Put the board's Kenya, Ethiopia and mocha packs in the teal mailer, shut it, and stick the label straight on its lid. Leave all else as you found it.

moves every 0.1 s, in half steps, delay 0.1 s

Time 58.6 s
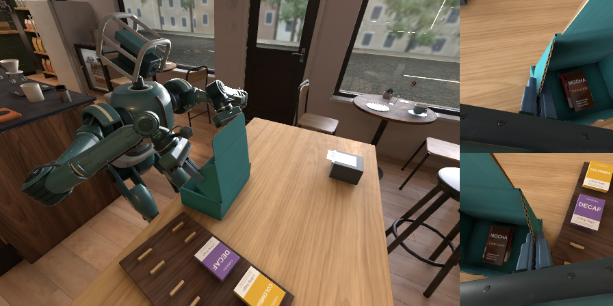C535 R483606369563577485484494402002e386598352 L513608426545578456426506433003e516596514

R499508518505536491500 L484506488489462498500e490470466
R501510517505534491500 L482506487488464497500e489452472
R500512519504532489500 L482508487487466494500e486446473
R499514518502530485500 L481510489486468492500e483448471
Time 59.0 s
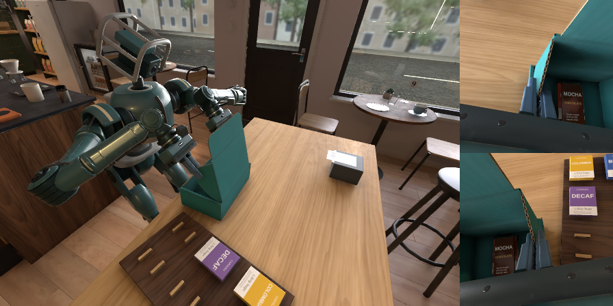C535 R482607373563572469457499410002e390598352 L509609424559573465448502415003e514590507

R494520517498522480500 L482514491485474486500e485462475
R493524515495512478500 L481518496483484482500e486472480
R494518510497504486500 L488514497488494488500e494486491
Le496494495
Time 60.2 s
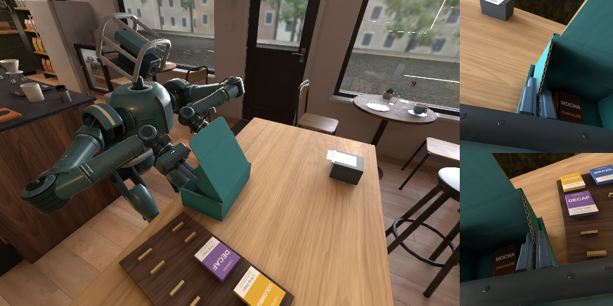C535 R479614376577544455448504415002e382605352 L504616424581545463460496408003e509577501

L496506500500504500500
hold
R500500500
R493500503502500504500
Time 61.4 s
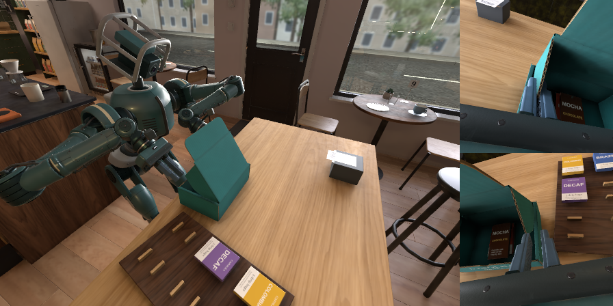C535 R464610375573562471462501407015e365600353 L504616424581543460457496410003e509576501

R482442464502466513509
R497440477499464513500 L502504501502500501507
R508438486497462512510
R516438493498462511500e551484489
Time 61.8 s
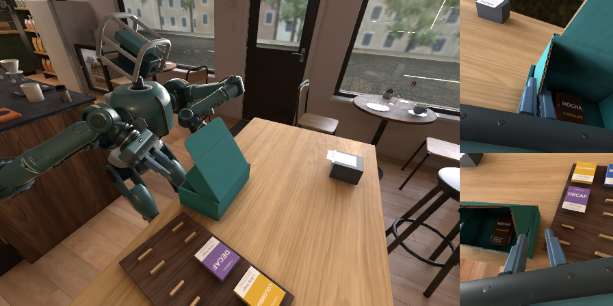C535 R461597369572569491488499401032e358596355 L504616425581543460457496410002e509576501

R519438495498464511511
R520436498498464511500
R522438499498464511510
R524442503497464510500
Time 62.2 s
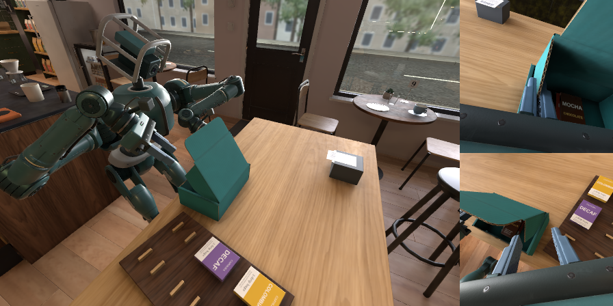C535 R465583368566575510517499401052e371592353 L504616425581543460457497410003e509576501

R528450508495464509505
R537462520492466505500
R545476534492466502500
R554490546488466500500
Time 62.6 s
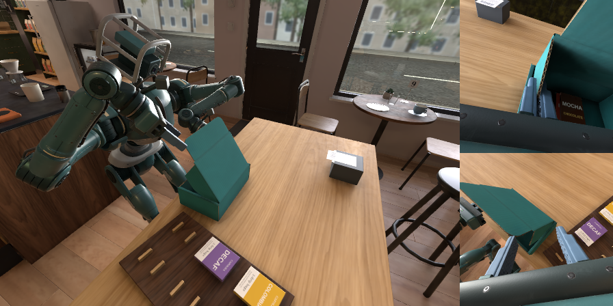C535 R472573371557579524543497410061e388586353 L504616425581543460457497410003e509576501

R560498555485466498504
R564502560484466495500
R564502560486466496500
R565502558486466496500
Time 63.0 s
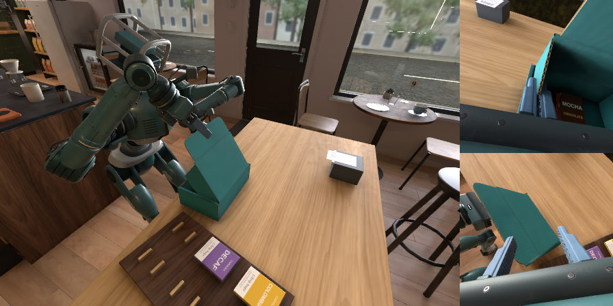C535 R485573383550581530565487425065e403582357 L504616425581543460457497410003e509576501

R564502557484466495504
R559502557486466496500
R557502553488468497500
R542502539490478497500
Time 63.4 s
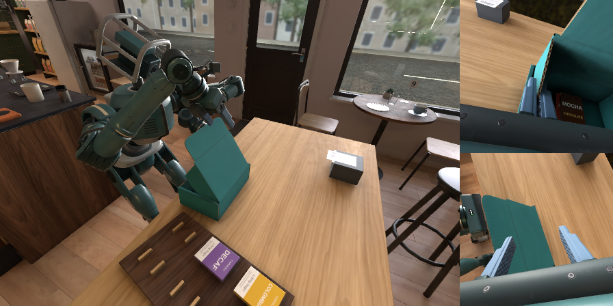C535 R498573396543583534582479446069e418578365 L504616425581543460457497410003e509576501

R526502523495486497500
R513500510497494498500
hold
hold
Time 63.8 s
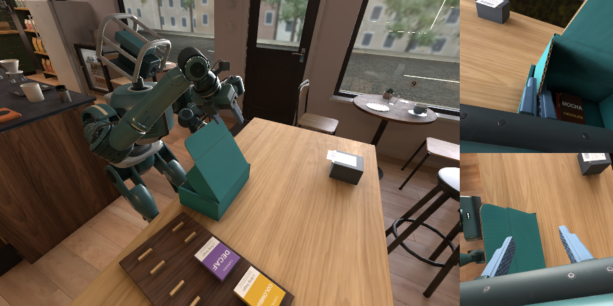C535 R503573400541584534586476455069e425576370 L504616425581543460457497410003e509576501

hold
hold
R495504501502500501500
R485508505
R474516508502502504500
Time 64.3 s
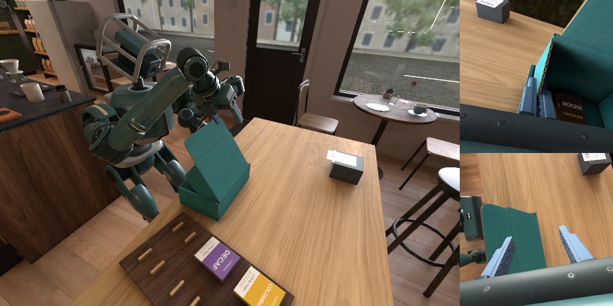C535 R503573400541584534586476455069e425577370 L504616425581543460457497410003e509576501

R468522511503502507504
R468524511505502508500
R471524513505500510505
R477526512507500511500
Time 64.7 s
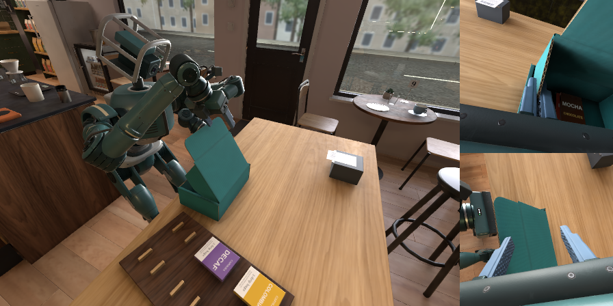C535 R496578403538585536586481453078e421580366 L504616425581543460457497410003e509576501

R483528509506500513500
R486530508506500513500
R489532507506500513500
R491534506506500513500
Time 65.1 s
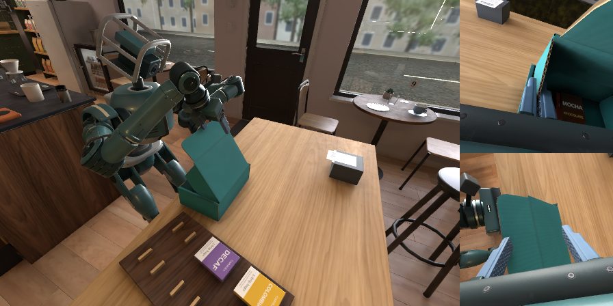C535 R492583405531586541587492452078e420583364 L504617425581542460457497410003e509576501

R495536504504498512500
R496538502505500510500
R500536500504500509500
R501536498504500509500
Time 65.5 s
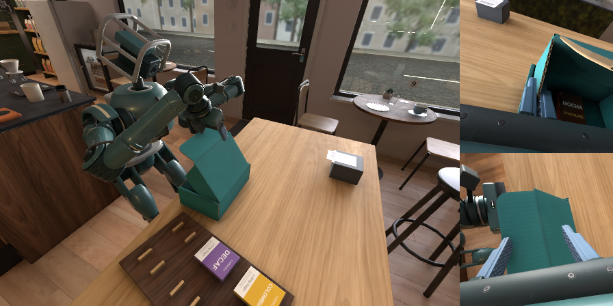C535 R490589406523586545588501452079e420587364 L504617425581543460457497410003e509576501

R504532498502500508500
R505526499501500505500
R505518499501500503500
R503510499
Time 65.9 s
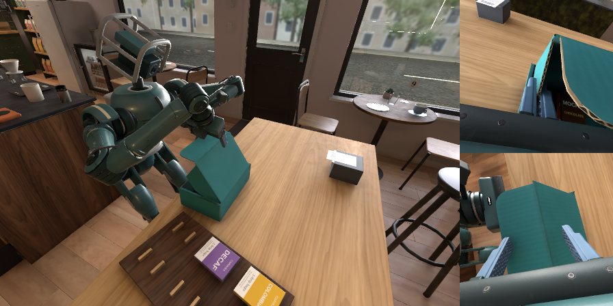C535 R490595406517586548588509453079e421590364 L504617425581543460457497410003e509576501

R503502499 L498500499501500503513
R499496502498500496500
R498492503 L497500501
R499492502 L492502505501500503500e497490498
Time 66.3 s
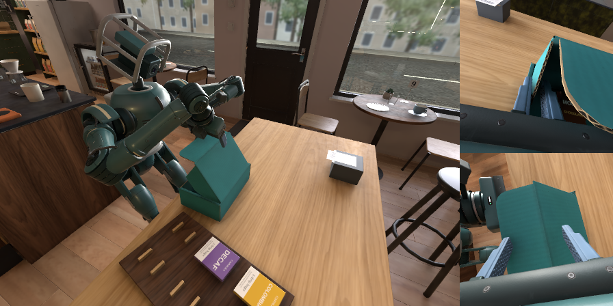C535 R489594406517586548588509453079e420590364 L504617425581544460457497410016e509576501

R499496502 L485502510502500504500e494480499
R499498502 L471502517505500510500e489472498
L459504525508500514500e487466502
L462504533510504515500e491464515
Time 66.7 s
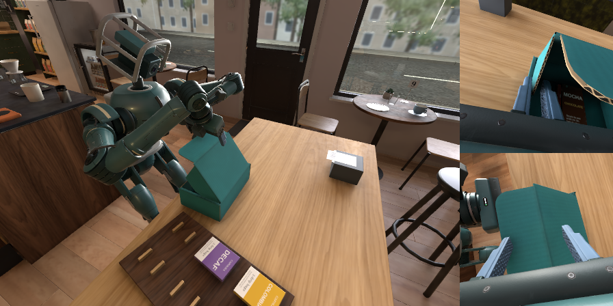C535 R489593406518586547588508453079e420589363 L500617427579548461458497410016e508573501

R502502501498500499500 L473504537510510515500e503476537
L496504545511520516500
L517504550512528514500
L528504550512532514500e531532624
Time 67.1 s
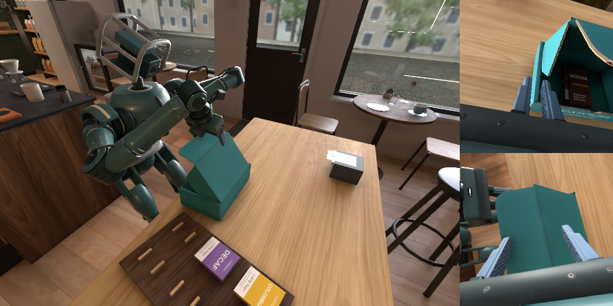C535 R489593406518586547588508453079e420589363 L495618436568561458448499415016e508568509

L530504546512534512500
L533506534509534508500
L536506517506536506497
L539508500502536504500
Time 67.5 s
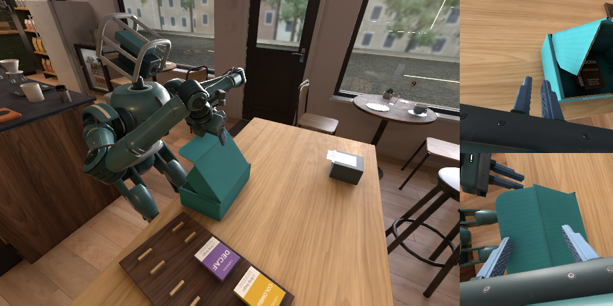C535 R489593407518587547588508453079e420589363 L502619445550569448428500431016e513575535

L541508490498536499497
L543508484497538498500
L542508481497538498497
L541510483497538498500
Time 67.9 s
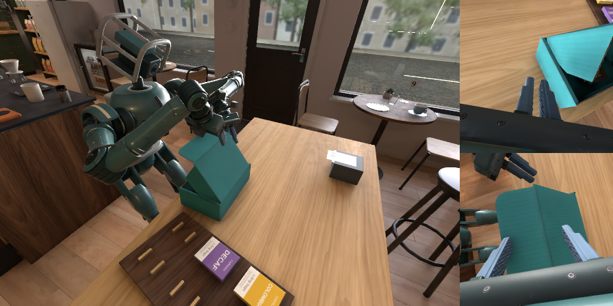C535 R489593407518587547588508453079e420589364 L511620442533568435412499453006e512582550

L541510483497538498497e496516519
L542508481495538497500e498512511
L540508480495538497500
L537512473495538497500
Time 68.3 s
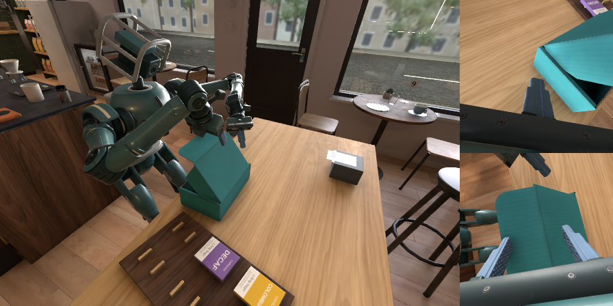C535 R489593407518587547588508453079e420589363 L520622438515566426402499480000e511586554

L536514463492538498500
L533518452491538499500
L531522444491538499500
L529524440491538499500
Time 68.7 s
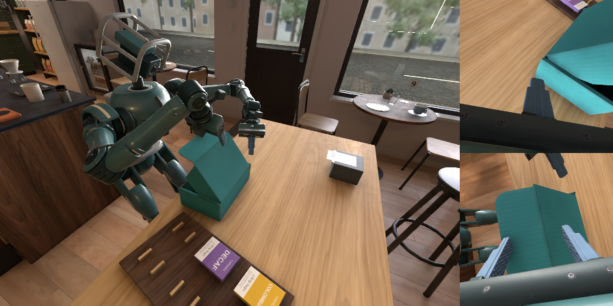C535 R489593407518587547588508453079e420589363 L527625431496562422400499504000e514593548

L526522441490538501500
L517520440490534501500
L506520440490530501500
L487520443492524502500
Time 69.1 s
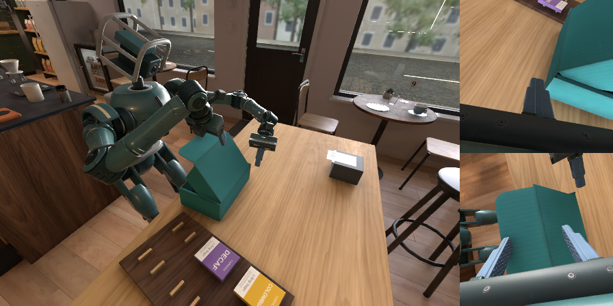C535 R489593407518587547588508453079e420589363 L532630416471555422406499534000e517603530

L473518444495520501500
L466514444495518501500
L464512448495514501500
L471512464497510501500
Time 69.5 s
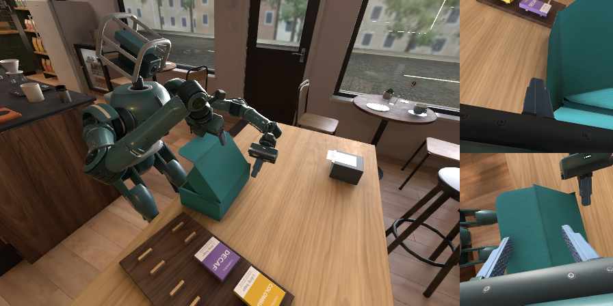C535 R489593407518586547588508453079e420589363 L526634404458551425413500549000e515608514

L481506477498506499500
L493502489
hold
hold
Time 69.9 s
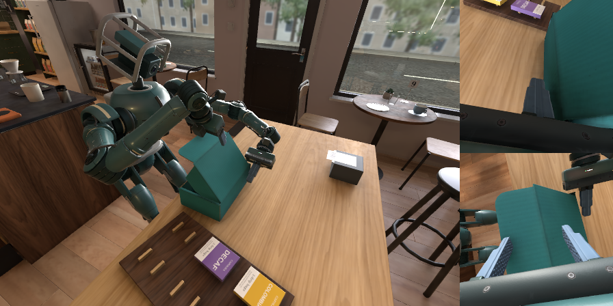C535 R489593407518586547588508453079e420589363 L522635400455550426415500552000e514610508

hold
L495502504
L490504505
R500504500 L488504504499498502500
R500510500499500497503 L488504504
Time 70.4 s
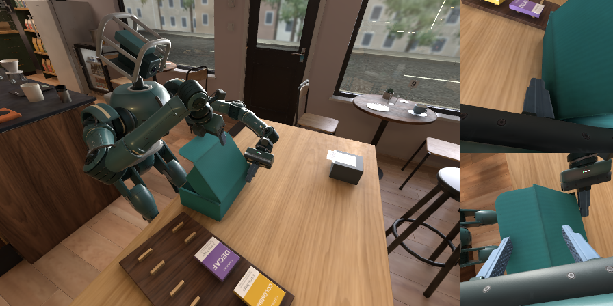C535 R489593407518586547588508453079e420589363 L521635400455550426414500552000e514610509

R497520501
R496526502
R497530501498498496500
R499532502
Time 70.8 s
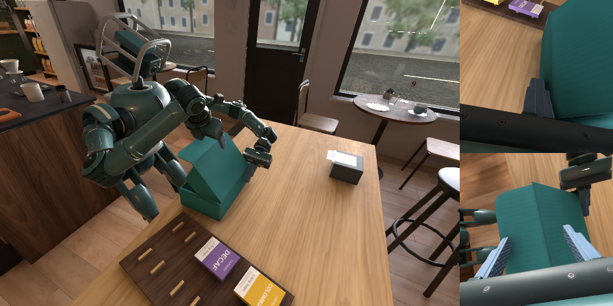C535 R488597407519586547588507453082e419591362 L520635401456549425414500551000e514611511

R497534501496500495497
R498532499495500492500
R500530500495500490494
R500526500495500490490
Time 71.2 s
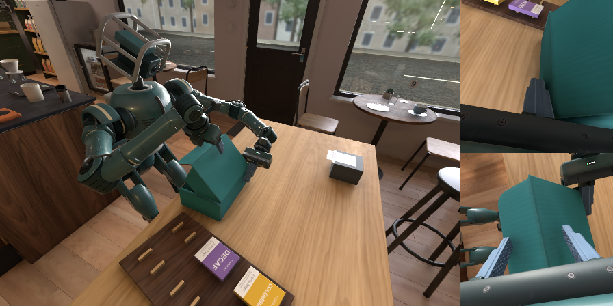C535 R487603408522587545589502454076e416595361 L520635401456549425414500551000e514611511

R500522500494500487500
R503520499492500486492
R504518498491500483500e480506490
R504512498490500482492e478502489
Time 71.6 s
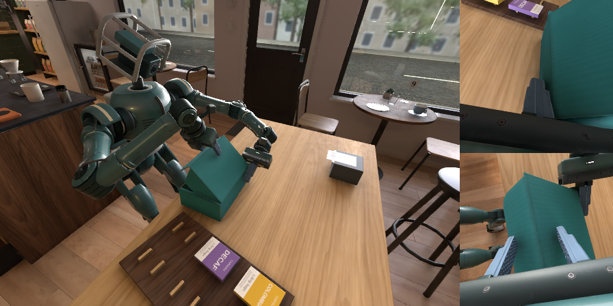C535 R487607408530586541588492454063e412598359 L520636401456549425414500551000e514611511

R504510498490500482500
R504510498491500483492
R507508497491500483500
R504508498492500486497
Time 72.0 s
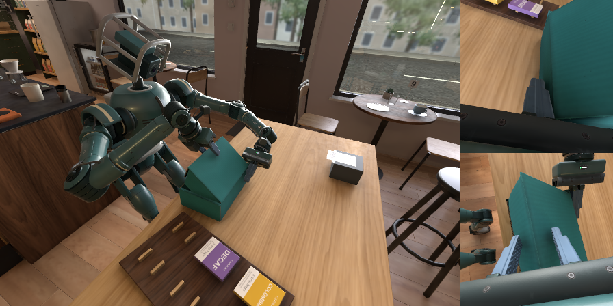C535 R488609407541584535586477455048e408599357 L520636401456550425414500551000e514611511

R504506498493500489500
R504506498495500492497
hold
hold
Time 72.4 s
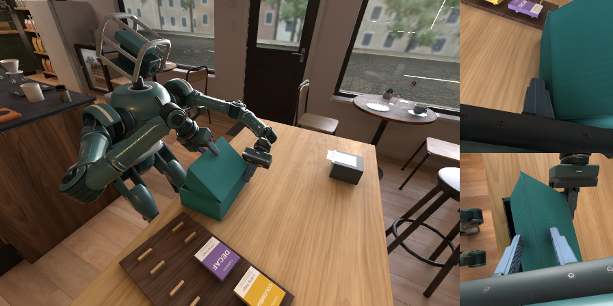C535 R488609407547582532584469456043e406600356 L520636401456549425414500551000e514611511

R503508499498500496500
R500514500495500492500
R498522499492500486500
R497530501491498480500
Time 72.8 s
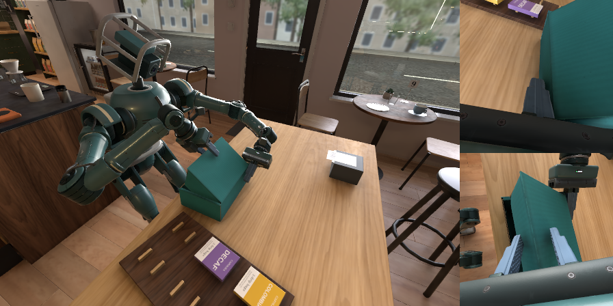C535 R487610407550581530583465457043e404601356 L520636401456549425414500551000e514611511

R496532500489498479500
R495530501489500479500
R495526501491500480500
R497522501492500486505
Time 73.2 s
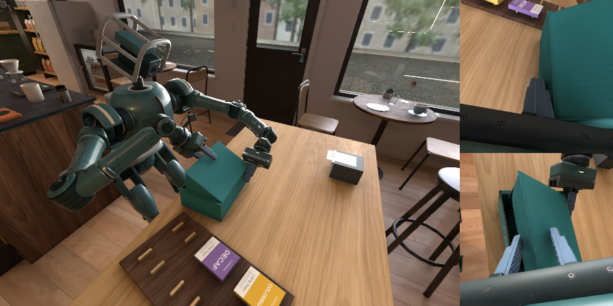C535 R486616408562575525577450461043e397605354 L520635401456549425414500551000e514611511

R497512501
R500504500502500504511
R497502501506500513500
R496502502509500520513
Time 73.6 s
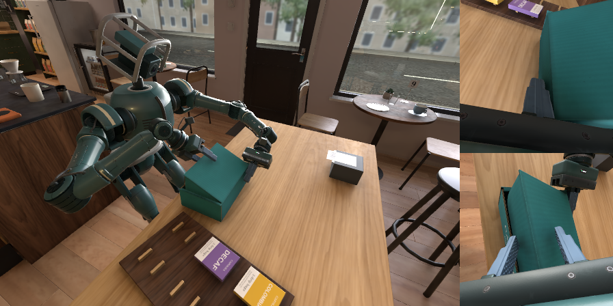C535 R485618408563574525576448461060e395607354 L520636401456549425414500551000e514611511

R493502503511500521500
R491500504511500521512
R488500504509500520500
R489502507509500517509
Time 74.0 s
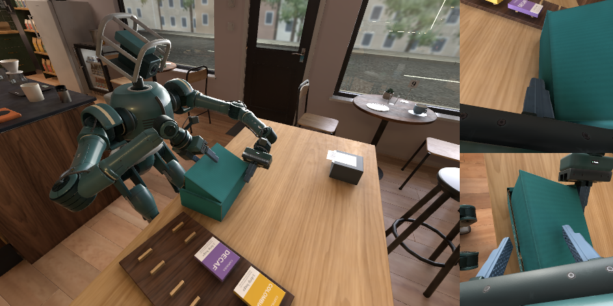C535 R483618409551581531583464458081e398605354 L519636401456550425414500551000e514611511

R489506507508500514500
R487512506506500513500
R490520505504500512500
R491528504504500512500
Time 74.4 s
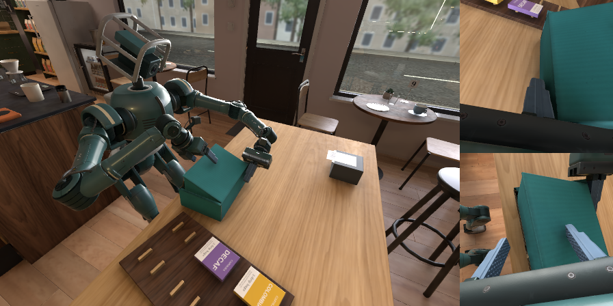C535 R481619410543583535586474456089e400605355 L519636401456550425414500551000e514611511

R493530503
R496528502
R499526502
R500526500
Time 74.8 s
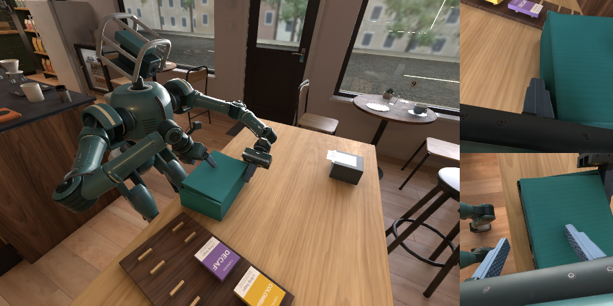C535 R480625411539585536587479456088e399607355 L519636401456550425414500551000e514611511

R500520500
R500514500
hold
hold
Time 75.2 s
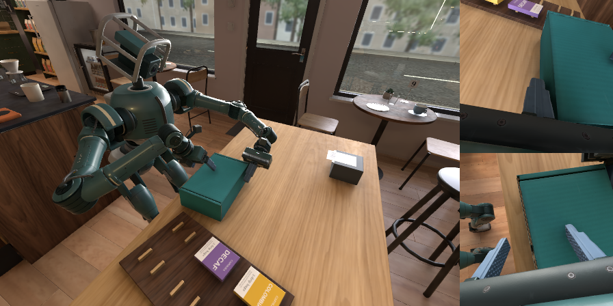C535 R480628411539585536587479456088e398609355 L520636401456550425414500551000e514611511

hold
R500494500 L504492500501498498500
R500482500502502501500 L508482502502498497500
R500462500 L516468505501498494500
R499446497502502501493 L521454508502496492500
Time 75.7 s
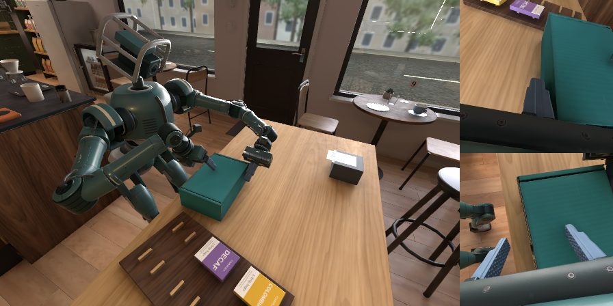C535 R480626411539585536587479455088e399608355 L520634401457551425414501550000e515609511

R499442483504504500500 L524444514503494488500
R497446463509508501476 L523440521503492483500
R493454435511510502500 L521440531506490478500
R489460414512514503471 L523442539507486474507e506436548
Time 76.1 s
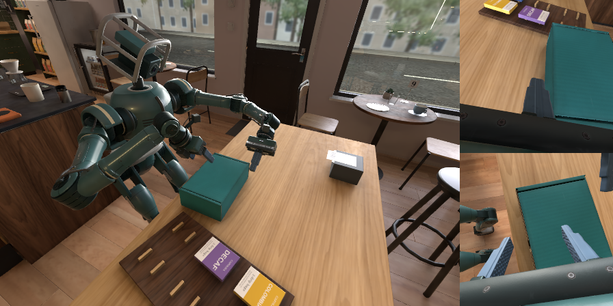C535 R479615407540583538585481451072e399604354 L525623404465556425412508547000e516601515

R488464404515516502500 L532454543507484469500
R487466401515516502470 L544468543508486467509
R488468399515514502500 L558486540508486467500
R488466399515516502472 L567496536508484467505
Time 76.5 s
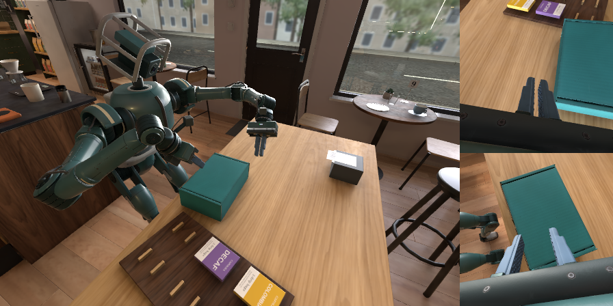C535 R477607390542580542581488442041e390602352 L531613412484564425411523539008e517589525

R489468402515516502500 L573500534508484467500
R488470411512514503481 L573500534510486468505
R492478432510510503500 L573500537509484470500
R497486458506506501500 L572500536507484469505
